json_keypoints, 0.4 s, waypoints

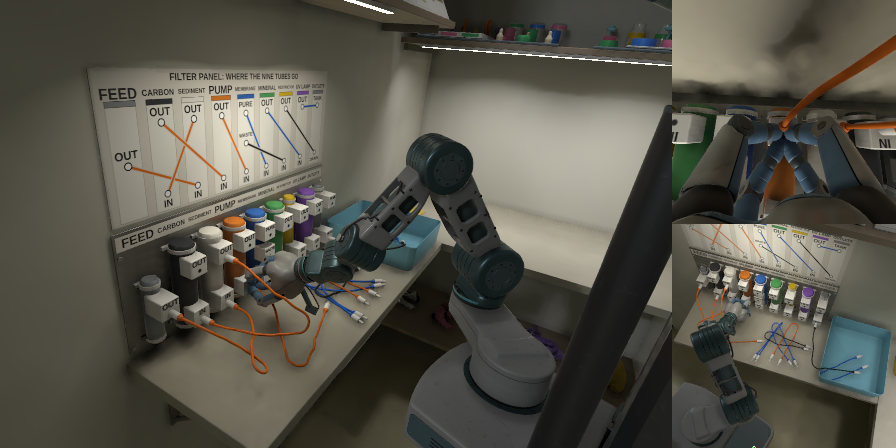R 602 214 941, 81 26 -53, 11 81 58, 5, tips 0 -16 155, 14 0 155, 0 7 152, -8 0 151. Base. Camera -102 664 1472, 64 -65 -40, -68 -72 8
{"arm": {"points": [505.0, 182.5, 1003.8, 600.8, 204.0, 933.7, 603.6, 223.8, 947.9], "thumb": [0.0, -16.2, 154.9], "index": [14.4, 0.0, 155.3], "middle": [0.0, 7.4, 151.6], "ring": [-7.8, 0.0, 151.4]}, "base": [0.0, 0.0, 0.000]}

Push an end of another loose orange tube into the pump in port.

{"arm": {"points": [514.3, 184.6, 1004.3, 610.2, 206.9, 935.0, 612.7, 223.1, 946.5], "thumb": [0.0, 15.6, 131.6], "index": [-29.5, 0.0, 112.9], "middle": [0.0, -30.1, 115.3], "ring": [28.9, 0.0, 116.0]}}
